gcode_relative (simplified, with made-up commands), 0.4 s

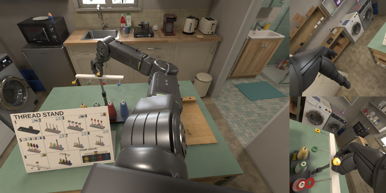R 428 -674 310, 1 1 -100, 90 -43 0, 19, tips 12 24 104, 20 55 105, 5 56 105, -8 33 49, -18 33 45. L 447 158 581, 0 0 -100, -100 0 0, 81, tips 13 10 103, 18 -89 104, 3 -90 105, -11 -90 102, -24 -88 86. Base. Head -80 42. Camera 67 -84 725, 13 -73 -67, -98 -17 0

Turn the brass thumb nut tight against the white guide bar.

T1 G91 G1 X-1.4 Y0.4 Z-0.5 A9.1 B-6.1 C-33.3 S4.4
T1 M100 (thumb) 0.2 1.7 -0.8
T1 M100 (index) 0.1 -1.0 -0.1
T1 M100 (middle) -0.7 -1.3 -0.6
T1 M100 (ring) 0.0 1.0 -1.0
T1 M100 (little) -0.4 1.4 -1.9
